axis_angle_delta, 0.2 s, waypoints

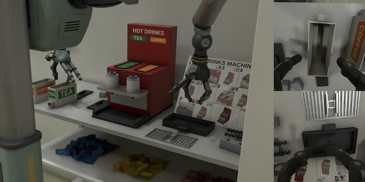R 524 -319 148, -2 3 -100, -6 100 3, 25, tips 0 -22 145, 23 103 129, 0 21 146, -23 103 129. L 436 365 135, 0 0 -100, -2 100 0, 67, tips 0 43 145, 23 -102 129, 0 -42 146, -23 -103 129. Base. Camera -630 -861 576, 77 56 -30, 59 -81 2

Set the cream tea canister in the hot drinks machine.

right position: 0.0 0.0 0.0; gripper: 2.5; thumb: 0.0 0.0 0.0; index: 0.0 0.0 0.0; middle: 0.0 0.0 0.0; ring: 0.0 0.0 0.0
left position: 0.0 -0.2 0.0; gripper: 6.8; thumb: 0.0 0.0 0.0; index: 0.0 0.0 0.0; middle: 0.0 0.0 0.0; ring: 0.0 0.0 0.0
base: 0.0 0.0 0.0
